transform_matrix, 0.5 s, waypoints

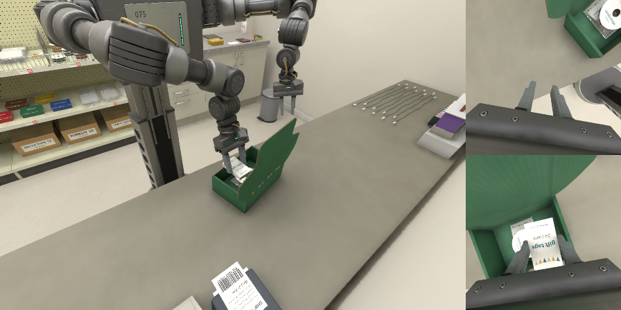R 541 -17 128, 34 -2 -94, -4 -100 1, 54. L 503 312 199, 22 2 -98, -75 -64 -18, 31. Camera 883 -397 630, -52 54 -66, 69 72 4
right matrix: 0.939 -0.039 0.342 0.541 -0.034 -0.999 -0.020 -0.017 0.343 0.007 -0.939 0.128; gripper: 0.054
left matrix: 0.627 -0.747 0.221 0.503 -0.769 -0.639 0.019 0.312 0.127 -0.182 -0.975 0.199; gripper: 0.031

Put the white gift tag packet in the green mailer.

right matrix: 0.935 0.099 0.342 0.535 0.094 -0.995 0.032 0.042 0.343 0.002 -0.939 0.126; gripper: 0.051
left matrix: 0.627 -0.747 0.221 0.503 -0.769 -0.639 0.019 0.311 0.127 -0.182 -0.975 0.199
